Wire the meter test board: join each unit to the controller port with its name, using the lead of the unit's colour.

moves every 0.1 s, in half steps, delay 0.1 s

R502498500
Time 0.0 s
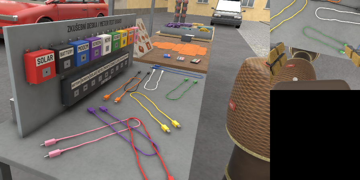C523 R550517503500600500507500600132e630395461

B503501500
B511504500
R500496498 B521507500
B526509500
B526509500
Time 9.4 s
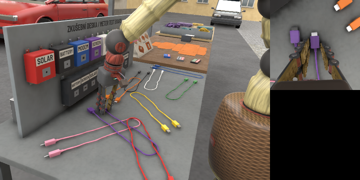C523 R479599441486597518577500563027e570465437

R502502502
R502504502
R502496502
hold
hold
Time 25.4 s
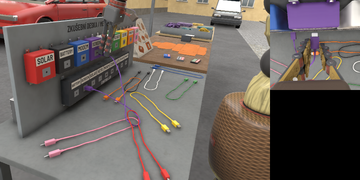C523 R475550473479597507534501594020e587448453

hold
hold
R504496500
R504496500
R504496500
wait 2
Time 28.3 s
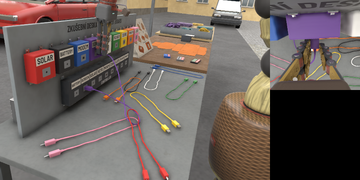C523 R472550474492600503535500594020e577454455

R478498510
R476498512
R482498508
hold
R486498508
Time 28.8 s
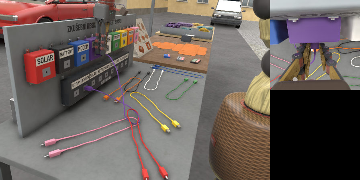C523 R470550475493600502535500594020e574456456

R490498506
R494498504
R498498502
R500498502
hold
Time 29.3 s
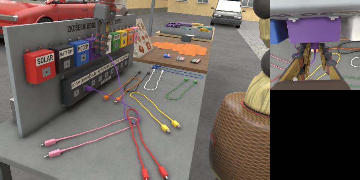C523 R470550475492600503534500594020e575455456

hold
R504496502500500500500
hold
hold
hold
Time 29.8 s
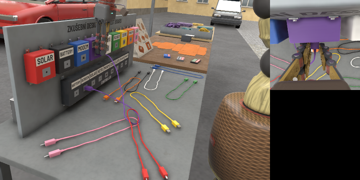C523 R470550475492600503534500594020e576454456

R504496500500500500520
hold
hold
hold
hold
hold
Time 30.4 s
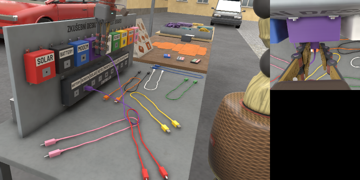C523 R471550475492600503534500594024e577454456

hold
hold
R504490502500500502500
R508474500500502504500
R516462508500506504500
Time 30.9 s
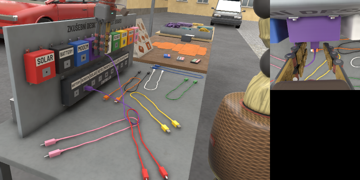C523 R471549475492600503534500594040e577454455

R534464534500514502500
R549484565500524500500
R559512591500534502500
R565534603502542502500
R565548605504548502500
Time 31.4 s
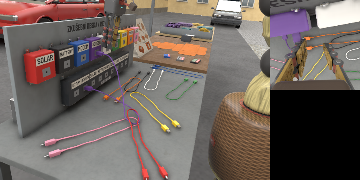C523 R480545487490599505550501587040e586449459

R561554601504552502500
R559558601504556502500
R555558603506560502500
R553558605506562502500
R549556607506562502500
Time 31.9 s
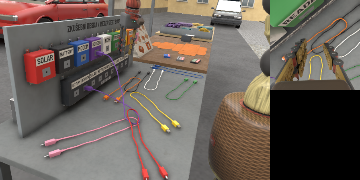C523 R496560514492599512585501553040e590449467

R547554609508562500500
R545550610508562500500
R539546614508558500500
R537542614506554500500
R531540606506548500500
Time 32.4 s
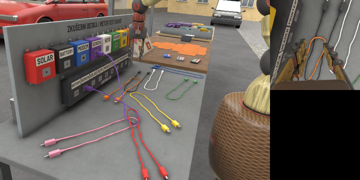C523 R508575544500598519600500499040e586457481

R525538592506540500500
R519536572506530498500
R513532552504522500500
R506528530504514500500
R504520512
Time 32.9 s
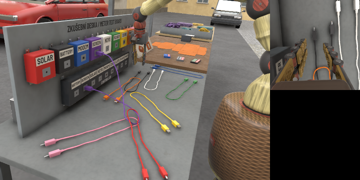C523 R514586567508598520594500466040e581468494

R502508502502502500500
hold
hold
hold
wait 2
R500496496
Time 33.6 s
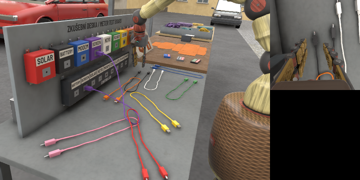C523 R515589569508597521593500463040e580470496

R498496496
hold
hold
hold
R504508498500498500480
R506520500500496500500
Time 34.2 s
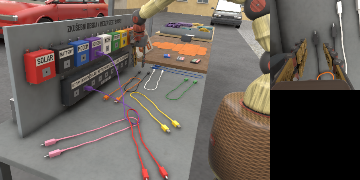C523 R514589569508597521593500463040e579470496

R508526502500496500500
R506522502502496502500
R506522500502496502500
R504522498
R502516498
